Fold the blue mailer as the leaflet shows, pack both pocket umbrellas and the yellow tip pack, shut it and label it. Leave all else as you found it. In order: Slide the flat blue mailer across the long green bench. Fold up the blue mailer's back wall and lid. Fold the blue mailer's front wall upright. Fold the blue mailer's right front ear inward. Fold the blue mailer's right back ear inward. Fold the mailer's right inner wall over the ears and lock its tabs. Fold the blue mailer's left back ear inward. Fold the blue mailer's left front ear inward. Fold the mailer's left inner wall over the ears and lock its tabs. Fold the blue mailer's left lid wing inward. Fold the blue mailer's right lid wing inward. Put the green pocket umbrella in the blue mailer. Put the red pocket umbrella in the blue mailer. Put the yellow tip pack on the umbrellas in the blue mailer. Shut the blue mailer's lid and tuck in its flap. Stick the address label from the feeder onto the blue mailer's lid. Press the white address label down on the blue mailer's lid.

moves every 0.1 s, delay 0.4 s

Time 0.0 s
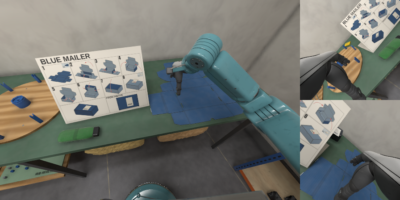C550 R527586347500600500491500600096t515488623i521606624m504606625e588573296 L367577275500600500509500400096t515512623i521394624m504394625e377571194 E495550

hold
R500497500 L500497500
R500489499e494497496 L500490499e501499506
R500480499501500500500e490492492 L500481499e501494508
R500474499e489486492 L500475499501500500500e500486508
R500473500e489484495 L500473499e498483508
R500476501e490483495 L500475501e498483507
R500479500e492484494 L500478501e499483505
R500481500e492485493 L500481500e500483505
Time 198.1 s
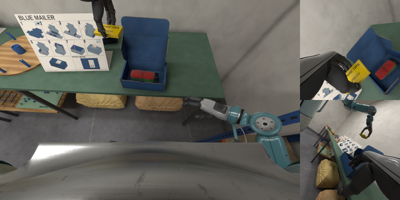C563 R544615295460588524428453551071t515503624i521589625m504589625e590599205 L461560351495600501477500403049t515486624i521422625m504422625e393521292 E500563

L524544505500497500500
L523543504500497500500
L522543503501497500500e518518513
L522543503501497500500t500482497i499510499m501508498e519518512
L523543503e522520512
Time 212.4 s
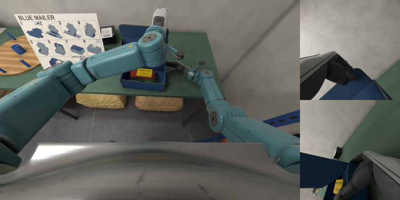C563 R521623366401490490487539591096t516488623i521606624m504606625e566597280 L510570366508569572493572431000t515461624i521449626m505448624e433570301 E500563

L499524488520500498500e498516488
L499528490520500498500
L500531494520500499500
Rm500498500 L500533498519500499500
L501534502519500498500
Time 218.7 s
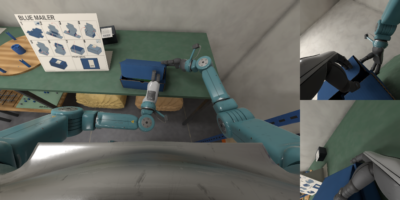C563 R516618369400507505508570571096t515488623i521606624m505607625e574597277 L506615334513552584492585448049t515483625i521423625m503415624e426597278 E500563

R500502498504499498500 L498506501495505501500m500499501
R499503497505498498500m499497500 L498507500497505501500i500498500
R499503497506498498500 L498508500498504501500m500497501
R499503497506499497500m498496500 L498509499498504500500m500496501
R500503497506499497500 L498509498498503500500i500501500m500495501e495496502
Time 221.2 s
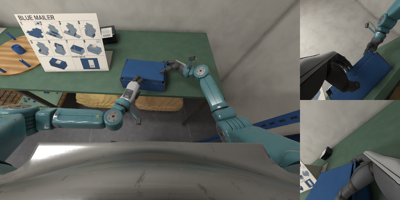C563 R516623366403523504511534593096t513488623i521606624m503604626e573602269 L480619329522572566477569432044t515482625i521424625m504423625e391581271 E500563

Rt498500499
hold
Rt497501500i499499500
Rt499501500
R500498500t500501500
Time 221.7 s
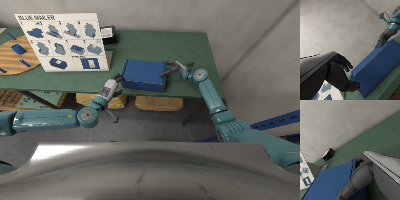C563 R516624365404526505512523597096t512487622i521606624m504606626e573603268 L461618330523572566477569432044t515482625i521424625m504424625e380572265 E500563

R502491504t498501500
R506482506t499501500
R514476503t499500501i501501500
R521474497t501500501
R528474492 L500500500
R527478490t503500500
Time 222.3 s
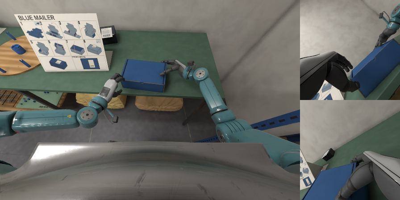C563 R516622366404526505511523597096t512488622i521605624m504606626e573603268 L461618330522572566477569432044t515482625i521424625m504424625e380572265 E500563

R515488494
R504496498
R500500500
hold
hold
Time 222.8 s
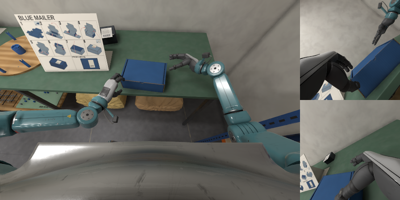C563 R528610363404527506512523597096t514488623i521606624m504606625e583601266 L461618330522572566477569432044t515482625i521424625m504424625e380572265 E500563

hold
hold
hold
hold
hold
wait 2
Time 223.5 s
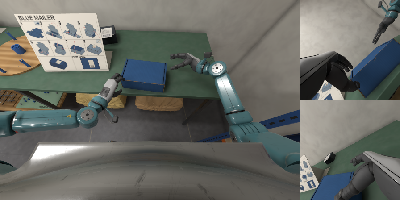C563 R528610363404526505511523597096t515488623i521606624m504606625e584601265 L461618330522572566477569432044t515482625i521424625m504424625e380572265 E500563

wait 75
R501500501501500499500t500502501i500496501
R505498503506501495500t500512502i500490502m500494500
R509497505511501490500t500517502i500486501m500489500
R512497506513502488500i500487500m500488500
R512497507514502487500t500510500i500490500m500488500
R512497507514502487500t500509499i500489500m500488500
R512497507514501487500t500510499i500488500m500488500
R512497506514501487500t500511500i500489500m500488500
R511497506514502487500t500511500i500488500m500488500
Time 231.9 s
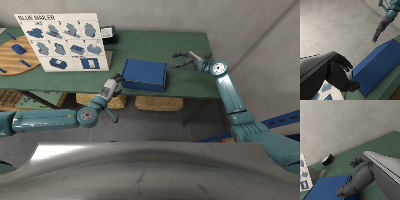C563 R531609365407536511515508599076t515503625i521592626m504596625e585600265 L461618330522572566477569432044t515482625i521424625m504424625e380572265 E500563

R511498506513502487500t500510500i500495500m500488500
R511498506513502487500t500508500i500494500m500495500
R512498506514502487500t500502500i500496500m500494500
R511498506514502487500t500503500
R511498506514501487500t500506499i500494499m500496499
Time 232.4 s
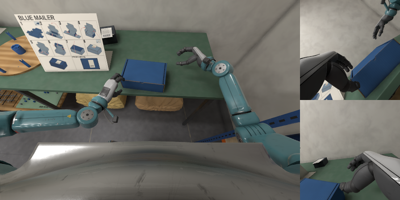C563 R538608369419553525516479597044t515517625i521575626m504578626e588600264 L461618330522572566477569432044t515482625i521424625m504424625e380572264 E500563

R511498506514501487500t500501500i500499500m500499500
R512498507514502487500
R511499506514502487500t500498500i500502500
R511499506514502487500
R510499506513501488500
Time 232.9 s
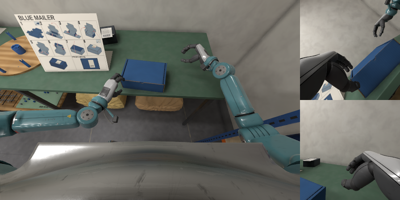C563 R545608373435562543510450586026t515527624i521566625m504568625e592599262 L461618330522572566477569432044t515482625i521424625m504424625e380572265 E500563

R507499504508501492500
hold
hold
hold
hold
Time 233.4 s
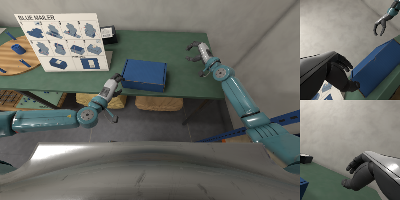C563 R551607377450563559499431572028t515525624i521568625m504569626e597596263 L461618330522572566477569432044t515482625i521424625m504424625e380572265 E500563

B501500501
B506503508
B516508522
B527514537
B537519550
B544523560
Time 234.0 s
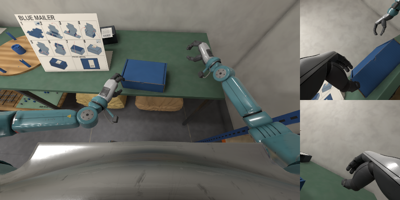C563 R552607377452562561498429571028t515525624i521568625m504569626e597595263 L461618330522572566477570432044t515482625i521424625m504424625e379572265 E500563

B549525567
B551527570
B550527569
B546525564
B540521556
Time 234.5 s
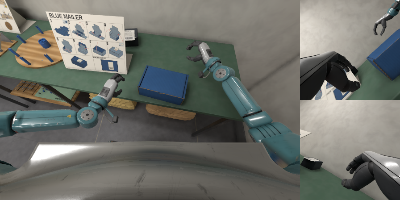C563 R552607377452563561498429571028t515525624i521568625m504569626e599595257 L461618330522572566477569432044t515482625i521424625m504424625e382572265 E500563

B532516545
B522511531
B511506516
hold
hold
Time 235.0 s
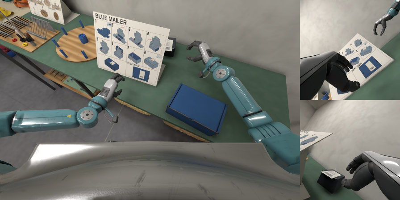C563 R552607377452563561498430571028t515525624i521568625m504569626e597595262 L461618330523572566477569432044t515482625i521424625m504424625e380572264 E500563

hold
hold
hold
hold
R498502501
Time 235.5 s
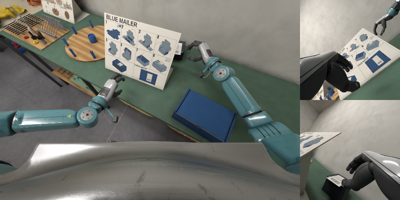C563 R552607377452563561498429571028t515525624i521568625m504569626e597595263 L461618330522572566477570432044t515482625i521424625m504424625e379572265 E500563

R488512508
R477523516
R472529520
R475530520500500500500e495477538
R480526520e487481536
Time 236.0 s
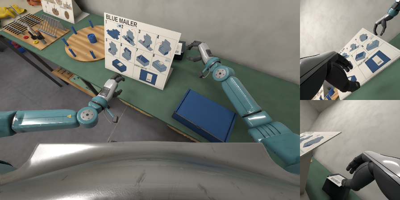C563 R551608378452563561498429571028t515525624i521568625m504569626e597595263 L461618330522572566477569432044t515482625i521424625m504424625e380572265 E500563

R483520521e480485532
R492512521e481486528
R500505520e485486523
R503500517e488487518
R503498514e489490514
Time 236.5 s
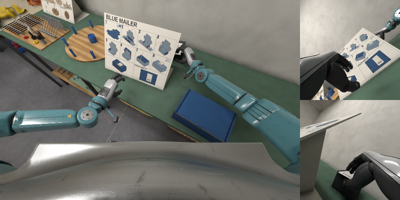C563 R537622389451562561498429571028t515525624i521568625m504569626e590586282 L461618330522572566477569432044t515482625i521424625m504424625e380572265 E500563

R502498508e493494508
Re498498503
hold
hold
hold
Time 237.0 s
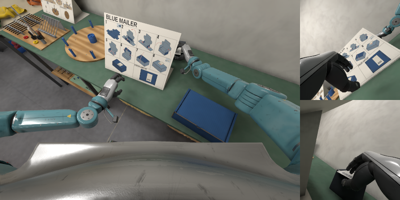C563 R538623397451562561498429571028t515525624i521568625m504569626e585581290 L461618330522572566477569432044t515482625i521424625m504424625e380572264 E500563

Rt500504500i500496500m500494499
R500500500
Rt500504500i500496500m500495500
Rt500503500i500495500m500496500
Rt500503500m500496500
Rt500503500i500495500m500495500
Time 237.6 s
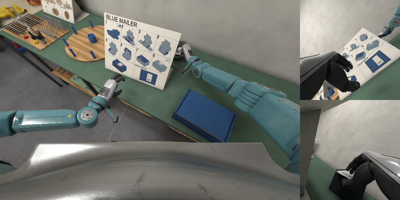C563 R538623397451563561498429571022t515528624i521565625m504564625e584580291 L461618330522572566477569432044t515482625i521424625m504424625e380572265 E500563

Rt500503500i500495500m500496500
Rt500504500i500495500m500498500
Ri500495500m500501500
Rt500505500i500495500
Rt499500500i500495500
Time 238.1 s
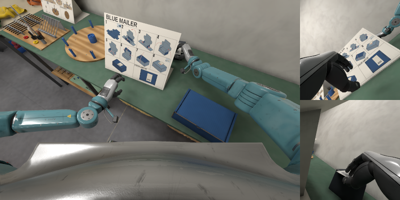C563 R538623397451562561498429571013t515531624i521559625m504559625e584580291 L461618330522572566477569432044t515482625i521424625m504424625e380572265 E500563

Rt500503499i500499499m500498499
Rt500507498i499498498m500496499
Rt501511496i499496497m500495498
hold
hold
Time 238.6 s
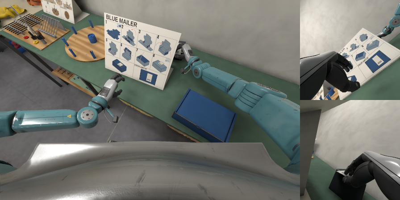C563 R538623397451563561498429571008t515533625i521552626m504560626e584580291 L461618330522572566477569432044t515482625i521424625m504424625e380572265 E500563

R500497502t500507498
R501489504
R502482507
R502479510t500505499
R502480511t499501500i500498500m500501501
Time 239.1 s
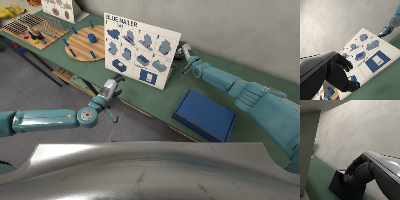C563 R538622397451562561498429571002t516537623i521551624m504558625e585580291 L461618330522572566477569432044t515482625i521424625m504424625e380572265 E500563

R503481511t499497501i500500501m500502501
R503481511
R502481511
R502480509t500501500m500499500
R501478506t500503499i500499499
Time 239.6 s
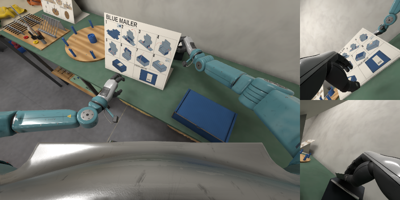C563 R539613401451563561498429571000t516539623i521551624m504556624e586577292 L461618330522572566477569432044t515482625i521424625m504424625e380572265 E500563

R501479504t500504499i500498499m500498500
R501486502t500501500i500499500m500499500
hold
hold
R502489499t500502500
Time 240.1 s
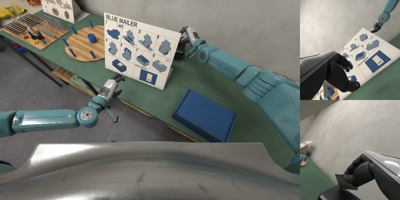C563 R540602406451563561498430571000t515539623i521551624m504556625e588571295 L461618330522572566477569432044t515482625i521424625m504424625e380572265 E500563

R505478497m500499500
R506473496
R506476496i500498499
R504484498t501502499m500499500
hold
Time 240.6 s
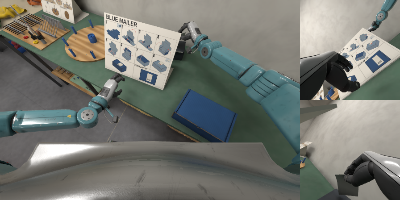C563 R541597406451562561498429571000t515538624i521551625m504555625e589571295 L461618330522572566477569432044t515482625i521424625m504424625e380572264 E500563

hold
Rt500504499i500497499
Rt500505499m500499499
Ri500496499m500498499
B500500499
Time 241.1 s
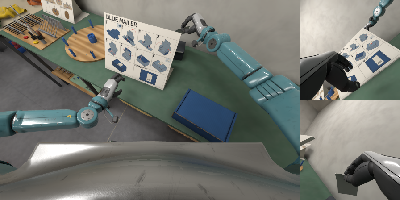C563 R543589405451563561498430571000t515538623i521551625m504555625e592574292 L461618330522572566477569432044t515482625i521424625m504424625e380572265 E500563

B497501493
Rt501505498m500499500 B492503480
B487505465
B482506452
B478508442
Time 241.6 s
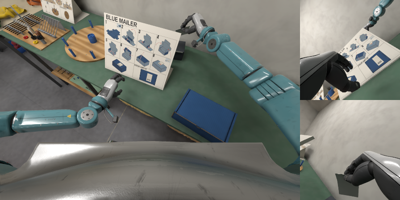C563 R543589405451563561498429571000t515539624i521550625m504554624e592573292 L461618330522572566477569432044t515482625i521424625m504424625e380572264 E500563

B475510435
B473510430
B473510428
B474511429
B475510433
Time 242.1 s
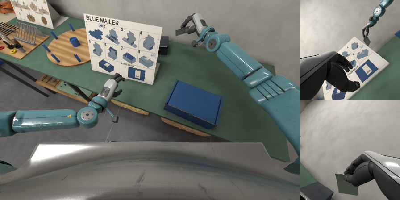C563 R543589405451563561498429571000t515539623i521550625m504554625e592573291 L461618330522572566477569432044t515482625i521424625m504424625e379572264 E500563

B478509440
B481507449
B486505461
B491503475
B496501490
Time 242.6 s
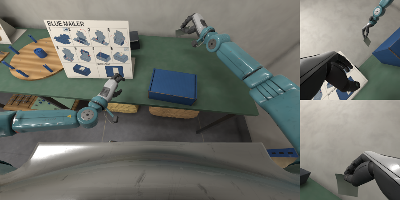C563 R543589405451562561498429571000t515539623i521550625m504554625e591573295 L461618330522572566477569432044t515482625i521424625m504424625e379572263 E500563

hold
hold
hold
hold
hold
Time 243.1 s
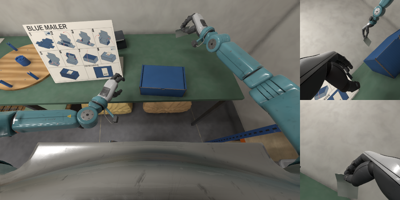C563 R543589405451562561498429571000t515539623i521550625m504554625e592573292 L461618330522572566477569432044t515482625i521424625m504424625e380572265 E500563

Le500505493
Le500511485
Le500515480
Ri499495498 Le501515480
Le502515480
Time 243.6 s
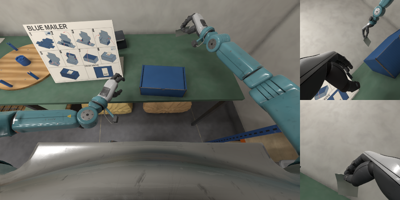C563 R543589405451563561498429571000t515539623i521550625m504554625e592573292 L461618330522572566477570432044t515482625i521424625m504424625e380572265 E500563

Le504515479
Le505516479
Le506515479
Le508516478
Le509514480
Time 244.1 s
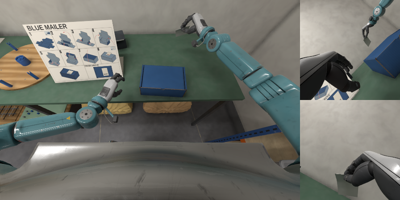C563 R543589405451563561498429571000t515539623i521550625m504554625e592573291 L461618330522572566477569432044t515482625i521424625m504424625e380579255 E500563

hold
hold
hold
R494501487500500502500 L504495504498504502500t500499500
R489502474501501504500 L508490508496508505500t500492499i500505500m500502500
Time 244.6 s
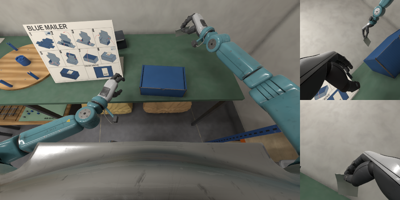C563 R543589405451563561498429571000t515539623i521550625m504554625e592574292 L461618330522572566477569432043t515482625i521424625m504424625e383587245 E500563

R490504468502502505500t501507498 L509487511495510506500t500497500i500502500
R488503463502502505500t501508498i500494498 L511485512494511507500t500492499i500504500m500503500
R485504456502502506500t502509497 L513483514492513508500t500501500i499500500
R484504452502502507500m500498499 L515481515492515508500i499500500
R483504451502502508500i499493497 L514482515492515508500i500499500
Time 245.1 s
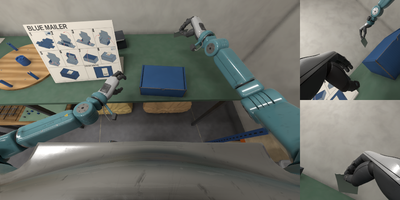C563 R539590396449560562502429570000t515539623i521550625m504554625e588587283 L464615333524576560467565431037t516478624i521427625m504425625e382583250 E500563

R482504451502501508500 L514484515492515509500
R481504451502501508500 L515487515491515509500
R481503451503501507500 L515491516491515508500
R481504451503501507500 L515494516491515508500
R482507455502501507500 L515496515492515509500
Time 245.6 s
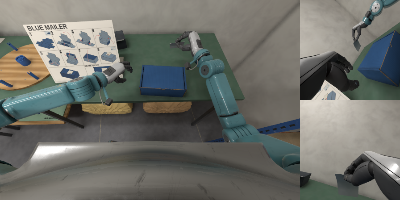C563 R532591374445552566512428568000t516539623i521549625m504554625e579603264 L470608339525586545444551434036t515478624i521427625m504427625e380572266 E500563

R484511460502501507500 L516497515492514509500
R489518472 L515498516492514509500
R495523484 L515497517492514509500e532467529
R498523490499499501500t501507498i499494498m500499500 L515497517492514509500e532487523
R498520489t501505498i499495498 L516498515491515509500e534502520
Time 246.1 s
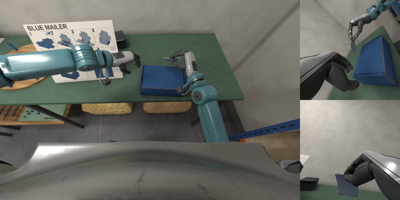C563 R524594350442542569523427564000t516539623i521549625m504554625e567611237 L478605347520595525421531447037t515479624i521427625m504427625e386552286 E500563

R498517488499500500500 L516498514491515508500
R499517488498500500500 L517498513492514507500
R499518489497500500500i500496498 L512499509495510505500
R499518490496500500500
R499518491496500500500
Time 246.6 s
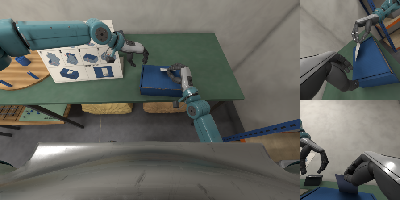C563 R521604341441541569526428564000t515539623i521549625m504554625e567611226 L485604355508599507406510466037t515479624i521427625m504427625e403541300 E500563

R499518493496500501500
R500513496497500501500
L500500500
hold
hold
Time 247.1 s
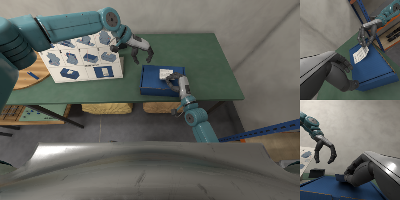C563 R521615336441545567526432569000t515539623i521549625m504554625e568610220 L489603357503600500403503477037t515479624i521427625m504427625e414543305 E500563

R500500500
hold
hold
R499500500
hold
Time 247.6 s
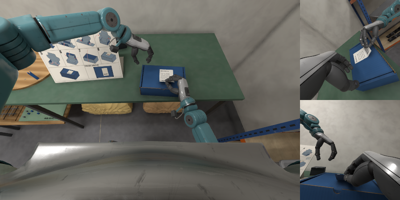C563 R521616335440545566526433570000t515539623i521549625m504554625e568610219 L489603357503600500403503477037t515479624i521427625m504427625e414543305 E500563

hold
L520505499
L540511498
L550514497e540505509
L549513497e542504507
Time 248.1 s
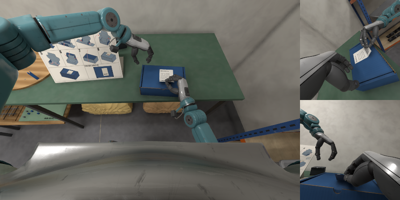C563 R521616335440545566526433570000t515539623i521549625m504554625e567610219 L489603357503600500403503477037t515479624i521427625m504427625e414543305 E500563

L548513497e543507504
L545514497e543511501
L532518499e533513498
L517521500
L506519500
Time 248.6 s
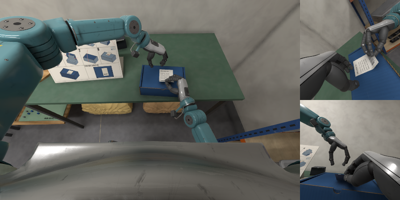C563 R521616335440545566526433570000t515539623i521549625m504554625e567610219 L512610356502600500403502477037t515479624i521427625m504427625e434546309 E500563

L502513500
L500506500
L500502500
hold
hold
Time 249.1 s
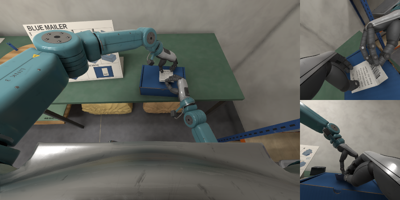C563 R521616335440545566526433570000t515539623i521549625m504554625e567610219 L521618356502600500403502477037t515479624i521427625m504427625e444552308 E500563

Lt499500500
R500499500 L500501500
L500503500
L500504500
Rt502507498i499495498 L500505500t499500500
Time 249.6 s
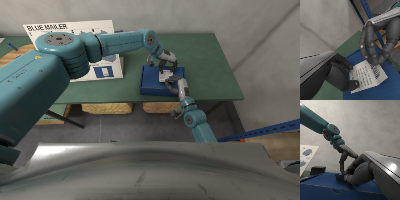C563 R521616335440546566526433570000t515539623i521549625m504554625e567610219 L521619356503600500403503477037t516479624i521427625m504427625e444553307 E500563

Rt502508498i499494498m500498499
Rt502509498 L499506499
hold
Ri500493497
Rt503509497i500492497m500497499
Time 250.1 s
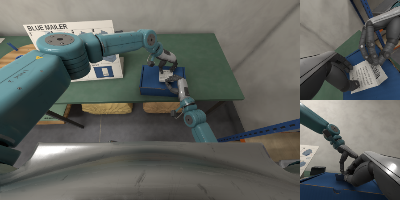C563 R521616335440546566526433570000t515539623i521550625m504554625e567610220 L522619356502600500403502477038t516480624i521427625m504427625e445553308 E500563

hold
hold
Rt501505498i499496498m500499499 Lt498501501
Rt499500500i499500500m500501500
Rt500499500i500501500
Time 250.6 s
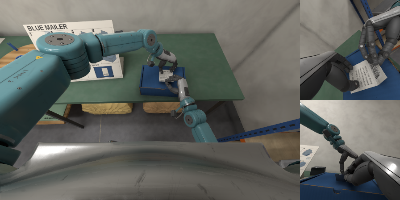C563 R521616335440545566526433570000t515539624i521549625m504554625e567610220 L521620356502600500403502477037t515479624i521427625m504427625e445553308 E500563

Rt500498500i500502500m500502500
Rt501498500i500503500m500503500
Rt501497500i500504500m500504500 L499506500
Rt501491500i500511500m500507500
Rt501490500m500506500
Rt502490500i500508500
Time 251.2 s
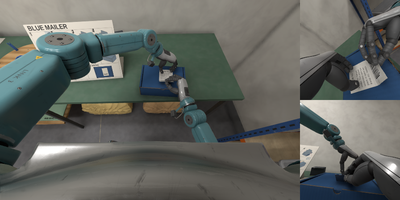C563 R521616335440545566526433570000t514538624i521550625m504555625e567610220 L521619356502600500403502477037t515479625i521427625m504427625e445553308 E500563

hold
L499505500
Rt504497501 Lt499501499
R499500497500499500500t504498501
R499501492499498500500t505499501
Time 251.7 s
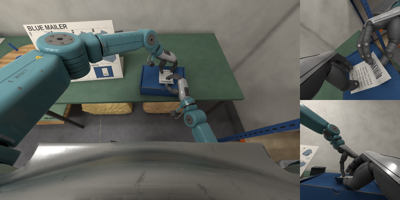C563 R521616335440545566526433570020t513527624i521562625m504563625e567610220 L521619356502600500403502477037t515479625i521427625m504427625e445553308 E500563

R499500485499496500500t505500501 Lt498501500
R501498479500493500500t505501500 L499505500
R513495480500490500500t499504500 Lt499499500i500502500
R531491487500488500500t498505499 Lt500494500i500505500m500502500
R545489493500488500500t497504500 Lt500491499i500507499m500503499
